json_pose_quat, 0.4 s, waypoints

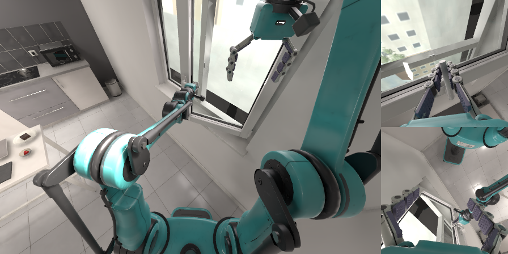R 402 -155 1778, 0 0 -100, 0 100 0, 116. L 772 7 1518, 92 -25 -31, -29 10 -95, 15. Camera 52 4 1975, 64 3 -77, 5 -100 0
{"right": {"position": [0.402, -0.155, 1.778], "rotation": [0.001, 0.000, -1.000, 0.000], "gripper": 0.116}, "left": {"position": [0.772, 0.007, 1.518], "rotation": [0.361, -0.484, 0.649, -0.462], "gripper": 0.015}}

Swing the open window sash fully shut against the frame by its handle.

{"right": {"position": [0.401, -0.154, 1.778]}, "left": {"position": [0.809, -0.004, 1.517], "rotation": [0.339, -0.454, 0.671, -0.478], "gripper": 0.000}}
